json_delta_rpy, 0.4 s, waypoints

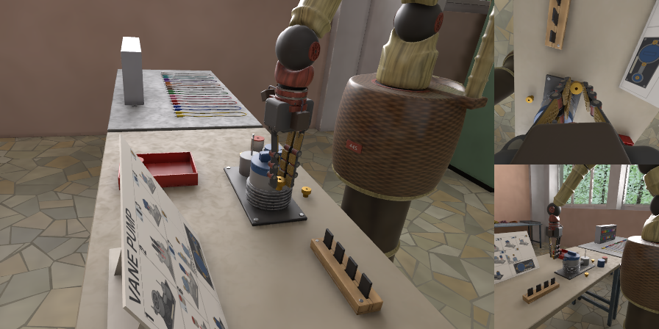R 610 129 156, 0 -1 -100, 100 -1 0, 24. Base. Camera 1084 655 515, -53 -73 -43, -83 56 7

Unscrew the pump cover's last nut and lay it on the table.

{"arm": {"position": {"x": 16.9, "y": 17.1, "z": -74.1}, "rotation": {"roll": 0.7, "pitch": -0.4, "yaw": -49.4}, "grip": 0.00}, "base": {"forward": -0.2, "left": -0.5, "turn_left": 0.0}}
